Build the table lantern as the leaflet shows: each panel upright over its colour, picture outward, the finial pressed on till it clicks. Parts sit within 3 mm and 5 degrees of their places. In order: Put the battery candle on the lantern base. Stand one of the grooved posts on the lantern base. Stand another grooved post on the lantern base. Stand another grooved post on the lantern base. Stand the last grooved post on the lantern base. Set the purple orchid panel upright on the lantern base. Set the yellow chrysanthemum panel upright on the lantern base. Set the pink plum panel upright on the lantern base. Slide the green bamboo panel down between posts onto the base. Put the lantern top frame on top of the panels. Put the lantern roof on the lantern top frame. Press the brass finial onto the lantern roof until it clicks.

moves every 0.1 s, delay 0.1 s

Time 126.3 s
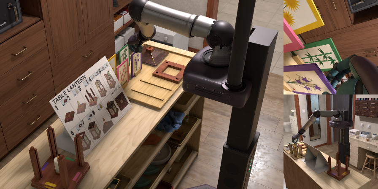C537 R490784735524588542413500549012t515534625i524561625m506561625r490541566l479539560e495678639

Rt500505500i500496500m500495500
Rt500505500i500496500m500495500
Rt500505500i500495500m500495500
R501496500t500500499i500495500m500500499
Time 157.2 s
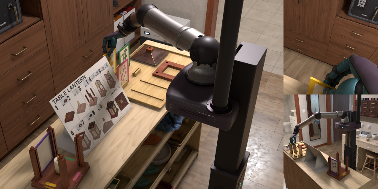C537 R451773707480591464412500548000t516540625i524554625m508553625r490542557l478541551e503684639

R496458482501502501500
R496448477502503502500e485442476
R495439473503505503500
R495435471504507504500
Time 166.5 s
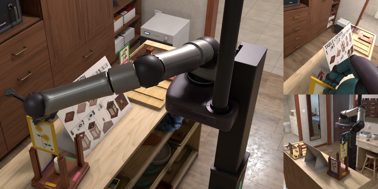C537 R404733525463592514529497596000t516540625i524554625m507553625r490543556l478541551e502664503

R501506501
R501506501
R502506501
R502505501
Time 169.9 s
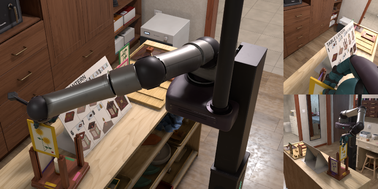C537 R404737525462592512527499596000t516539625i524554625m509552625r490543556l478541551e503665502

hold
hold
hold
R501508500i499495498
R501518500
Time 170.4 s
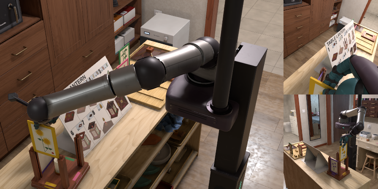C537 R404738525462592512527499596000t516539625i524554625m509552625r490543556l478541551e502665502

R502530500
R502538501499500500500
R502542501
R501545501t500518493m496488493
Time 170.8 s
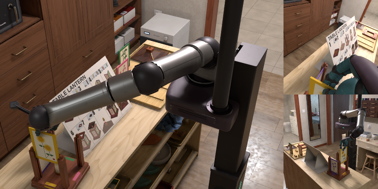C537 R404749525462592512528499596000t516539625i524554625m509552625r490543556l478541551e501672502

R502545500
R502546500
R502544500t502518494i498494498m501490495
R502542501
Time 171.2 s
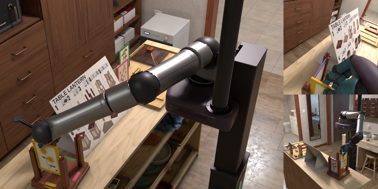C537 R404764525462592512528499596000t515539625i524554625m504552625r490543556l478541551e498681503

R502536501
R502528500
R502517500
Rt501517493i499493497m499489493
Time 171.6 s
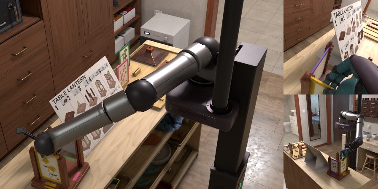C537 R404775525462592511527499596000t516540625i524555625m506553625r490543556l478541551e496688504

hold
hold
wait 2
Rt500509497i499497499m500495497
Rt500501500i500500501m500499500
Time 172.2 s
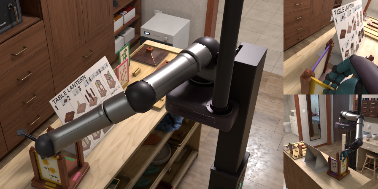C537 R404776525462592511527500596000t515539625i524554625m506552625r490543556l478541551e496689504

Rt500498500i500502500m500502500
Rt500496500i500504500m500504500
Rt500490499i501510499m500510499r500499502l500499501
R501498500i500509500m500510500r500497503l500499504
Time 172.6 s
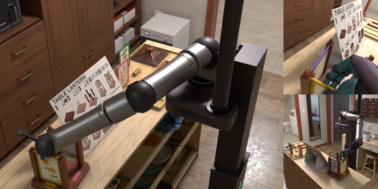C537 R404776525462592511527500596006t515536625i524557625m506556625r490542556l478541551e496689504

Rt500495499i500505500r500498506l500499503
Rt500499500r500499504l501499505
Ri499500500l501499504
Rr500500502l501499504
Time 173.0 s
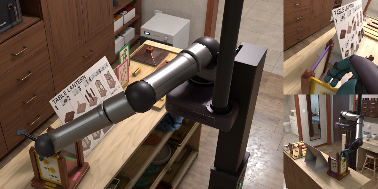C537 R404775525462592511528500596021t515529624i524564625m506565625r490540562l479540557e496689504

R502499501r500500502l500500502
Rr500500502
R503493500t500496500i500504500m501504500r500500502l500500501
R506481499r500500502
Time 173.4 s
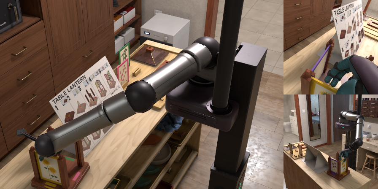C537 R404775525462592511527500596021t515529624i523565625m506565625r490540564l478539559e496689504

R510465500
R515452504
R518449516500496500500e525456485
R520454534500491501500
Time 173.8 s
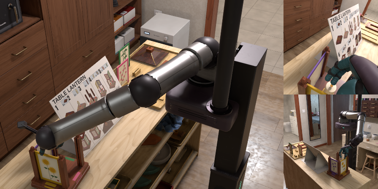C537 R406765525462592511527500596028t515525624i523568625m507569625r490540566l478539560e499681502

R520465550501485502500
R520475560501481502500
R520483563501478503500
R519488564500476503500
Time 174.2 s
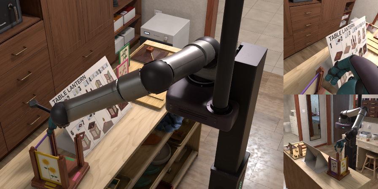C537 R412753540458591505511500599028t515525624i523568625m507569625r490540566l478539560e508665498

R519491564500475503500
R519493564500475503500
R518494564500475503500
R518494564500475503500
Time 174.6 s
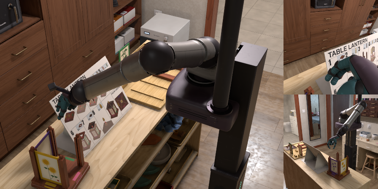C537 R418750563456589491479500598029t515525624i523568625m507569625r490540566l478539560e507649507

R518494564499475503500
R517494564499475503500e465463576
R517494563498476504500e467469583
R517494562498477503500e472476585
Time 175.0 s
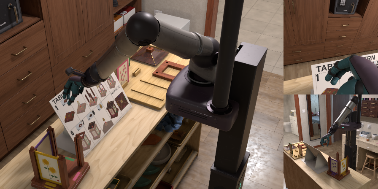C537 R422749584458588478453499588029t515525624i523568625m507569625r490540566l478539560e495637529

R516494557498481503500
R515495550499487502500
R512496537499492501500
R508497522
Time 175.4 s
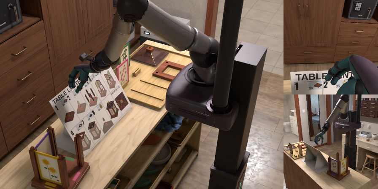C537 R426748599460587470439499579029t515525624i523568625m507569625r490540566l478539560e490633548

R504498510
hold
hold
hold
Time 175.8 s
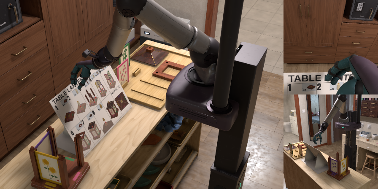C537 R427747603461587469437500578029t515525624i523568625m507569625r490540566l478539560e489632554

hold
B500494500
B500483500
B500471500
B500460500
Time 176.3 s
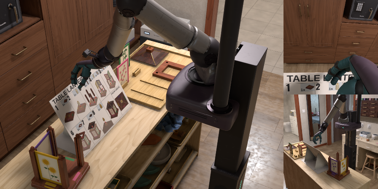C537 R429747606461587469437500578029t515525624i523568625m507569625r490540566l478539560e492632560

B500450500
B500443500
B499438499
B499434499
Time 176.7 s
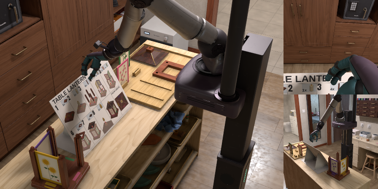C537 R440747626461587469438500578029t515525624i523568625m507569625r490540566l478539560e503632581

B500433500
B500434500
B500437500
B500443500
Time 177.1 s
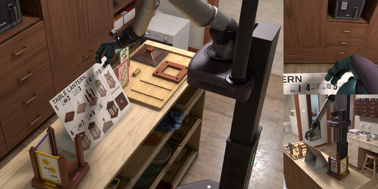C537 R452747648461587469438500578029t515525624i523568625m507569625r490540566l478539560e514632599

B500451500
B499460499
B499471500
B500483500
